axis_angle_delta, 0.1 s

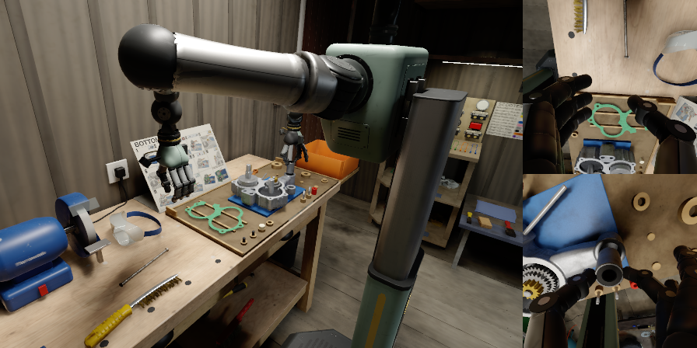R 437 -261 151, -1 -1 -100, -26 -97 1, 29, tips 0 -25 145, 23 80 144, 0 22 146, -23 77 145. L 451 370 232, -1 0 -100, 100 -1 -1, 42, tips 0 31 144, 23 -30 146, 0 -29 146, -23 -29 146. Base. Camera -198 833 632, 54 -74 -40, -80 -60 4

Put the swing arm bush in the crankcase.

right position: 0.1 -0.1 -0.2; rotation: 0.04 1.00 0.02 0.4; gripper: 1.4; thumb: 0.0 1.9 -0.7; index: 0.0 -0.2 0.1; middle: 0.0 -2.8 -1.2; ring: 0.0 0.0 0.0
left gripper: 4.2; thumb: 0.0 0.1 0.0; index: 0.0 0.0 0.0; middle: 0.0 0.0 0.0; ring: 0.0 0.0 0.0
base: 0.0 0.0 0.0
